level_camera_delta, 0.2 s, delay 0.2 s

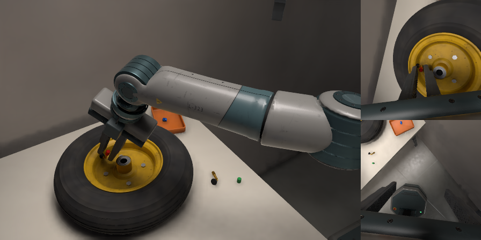R 250 324 838, 0 100 0, 30 0 95, 128. L -161 569 567, -36 91 22, 84 42 -34, 17. Camera 654, 1 64 77, 100 -1 0

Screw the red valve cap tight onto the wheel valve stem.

R500500500500500500500 L500500500502496499491
